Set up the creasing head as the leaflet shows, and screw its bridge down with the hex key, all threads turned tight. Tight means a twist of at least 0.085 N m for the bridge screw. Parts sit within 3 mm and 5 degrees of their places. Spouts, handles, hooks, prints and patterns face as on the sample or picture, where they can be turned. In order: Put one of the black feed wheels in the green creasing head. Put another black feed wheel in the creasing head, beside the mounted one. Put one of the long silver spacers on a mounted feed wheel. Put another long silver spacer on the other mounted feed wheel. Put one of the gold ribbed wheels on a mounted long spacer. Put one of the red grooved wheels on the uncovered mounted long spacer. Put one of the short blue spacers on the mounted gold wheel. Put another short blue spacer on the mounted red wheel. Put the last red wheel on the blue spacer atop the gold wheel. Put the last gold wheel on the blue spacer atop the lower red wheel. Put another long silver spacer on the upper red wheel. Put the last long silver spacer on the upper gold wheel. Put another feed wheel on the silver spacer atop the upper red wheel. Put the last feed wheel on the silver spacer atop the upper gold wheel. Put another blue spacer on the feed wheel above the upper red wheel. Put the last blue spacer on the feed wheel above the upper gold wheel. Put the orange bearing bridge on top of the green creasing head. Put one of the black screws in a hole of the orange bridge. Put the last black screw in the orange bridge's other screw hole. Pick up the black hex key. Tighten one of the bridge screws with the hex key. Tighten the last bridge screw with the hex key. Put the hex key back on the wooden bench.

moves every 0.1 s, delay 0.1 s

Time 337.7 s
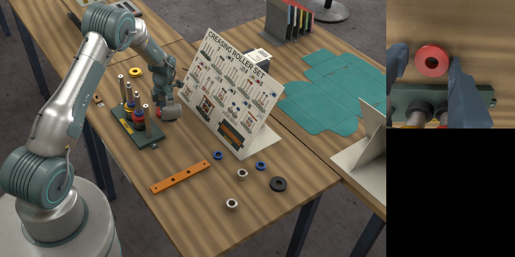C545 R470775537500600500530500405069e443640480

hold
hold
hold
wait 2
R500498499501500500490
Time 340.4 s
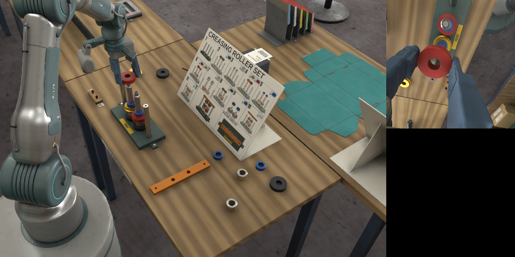C545 R434726532500600500416500446054e418607456

hold
R500505498
R500511498
R500517498
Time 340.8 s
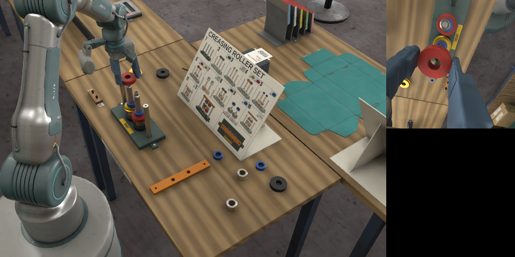C545 R435728532499600500416499446053e418607457

R500521498
R500527498
R500531498
R500532498
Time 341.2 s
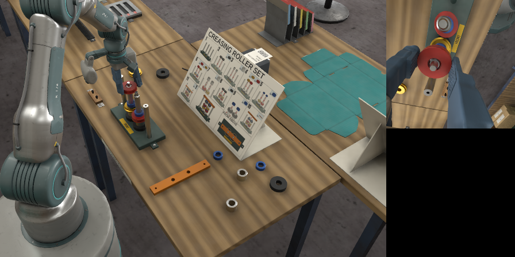C545 R435738532499600500416499446053e419611461

R500529498
R500521498
R500512498
R500505498
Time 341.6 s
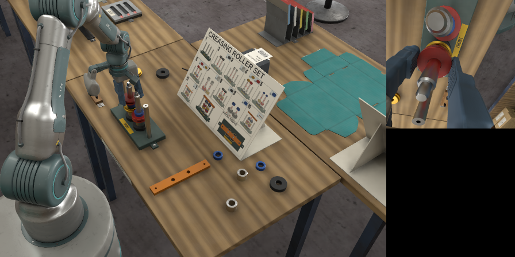C545 R435750532500600500416499446053e420616468

R500501498500500500510
R500500498500500500508
hold
hold
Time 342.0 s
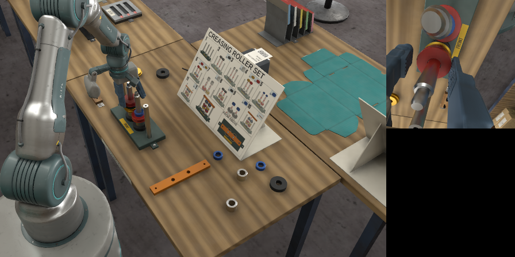C545 R435752532500600500416500446063e421617469

hold
R500498499
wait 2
R500498499
R499497499
R499497498
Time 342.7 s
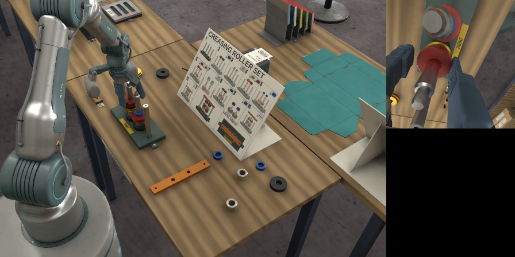C545 R435751532500600500416500446061e421617469

R499493498
R500474498
R500452499
R500441499
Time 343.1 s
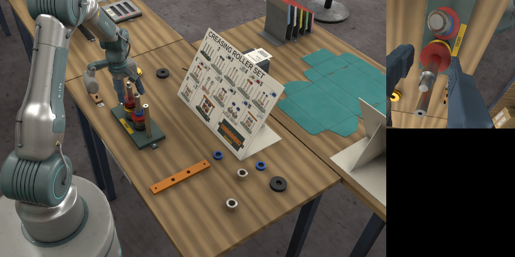C545 R434744532500600500416500446061e420615466

R500445499
R500466499
R500488499
hold
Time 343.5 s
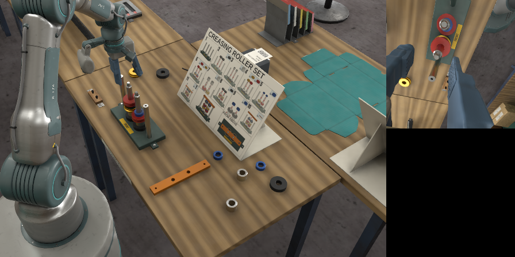C545 R434725531500600500416500446061e418607456

hold
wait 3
R500499498
hold
hold
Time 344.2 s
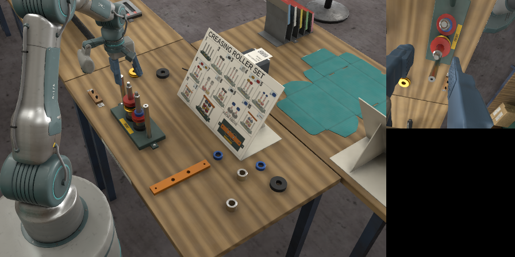C545 R434726531500600500416500446061e418607456

hold
B502503500
B507510500
B515520500
B523531500
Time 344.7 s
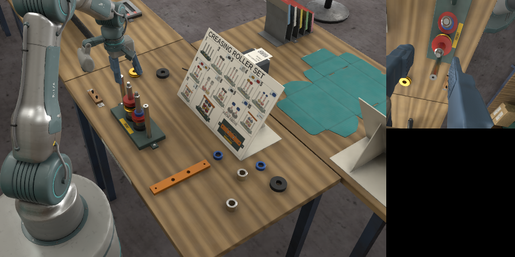C545 R434725534499600500416500446061e417607458

B529540501
B533546501
B535550500
B536551500
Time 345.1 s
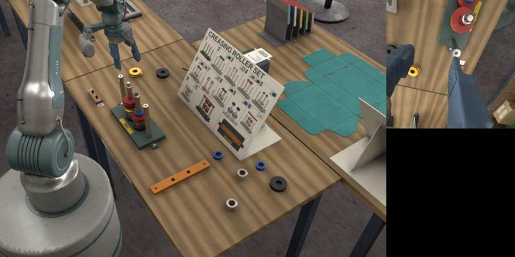C545 R430726557499600500416500446061e415607478

B536549501
B533545501
B528539500
B522531500
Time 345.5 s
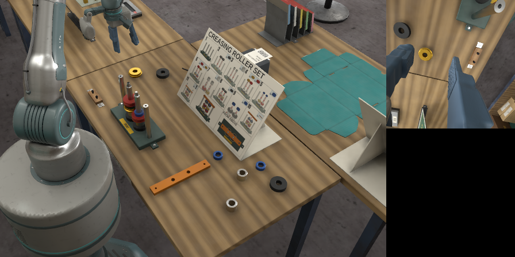C545 R426726582500600500416499446061e410607503

B515521500
B507509500
hold
hold
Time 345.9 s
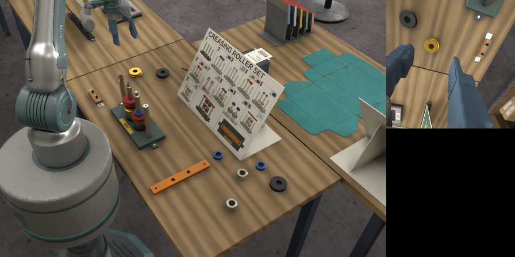C545 R425726591500600500416499446061e409606514

hold
R499500501
hold
hold
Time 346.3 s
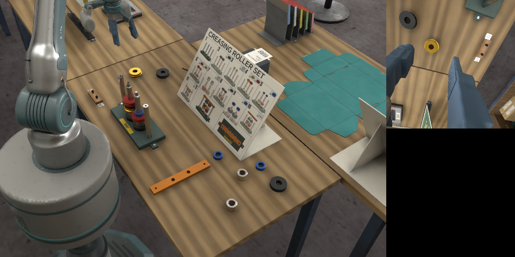C545 R425726591500600500416500446061e409607515

hold
hold
R500498499e500504500
Re500507498
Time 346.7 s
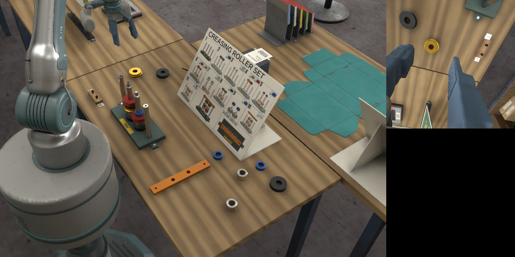C545 R425726590500600500416500446061e409607515

Re499510496
Re499512495
Re499513494
Re499515494
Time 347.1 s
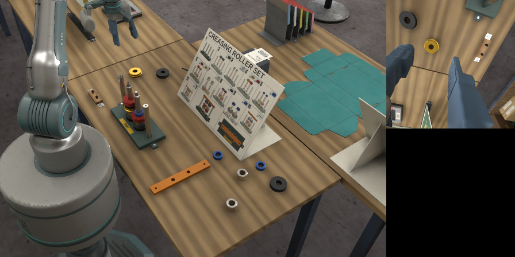C545 R425726590500600500416500446061e408610512

Re499516493
Re499517493
Re499517494
Re499517495
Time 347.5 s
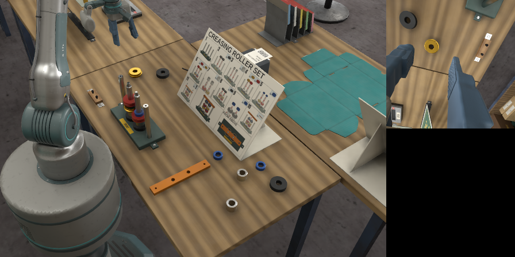C545 R425726590500600500416500446061e407616509

Re499516496
R500499499e499514497
Re500512498
Re500510499
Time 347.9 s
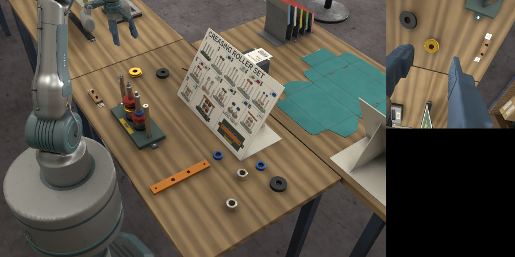C545 R425726590500600500416500446061e407623506

hold
hold
hold
hold
